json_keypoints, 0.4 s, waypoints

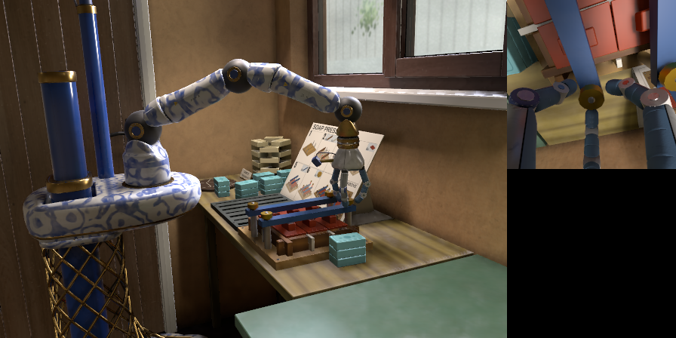R 569 -345 106, 0 0 -100, 71 70 0, 40, tips 0 -29 147, 24 14 147, -24 14 147. Base. Camera -92 -1375 468, 34 92 -21, 93 -35 -4
{"arm": {"points": [568.3, -345.2, 226.0, 547.0, -366.2, 106.0, 590.0, -324.0, 106.1], "thumb": [0.0, -28.6, 147.0], "index": [24.0, 14.1, 146.9], "middle": [-24.0, 14.4, 146.6]}, "base": [0.0, 0.0, 0.000]}

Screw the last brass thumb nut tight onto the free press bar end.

{"arm": {"points": [568.2, -345.6, 226.7, 563.7, -361.8, 106.7, 573.0, -329.0, 106.8], "thumb": [0.0, -18.4, 147.0], "index": [16.1, 9.3, 146.9], "middle": [-17.8, 9.6, 146.6]}, "base": [0.1, 0.2, 0.000]}
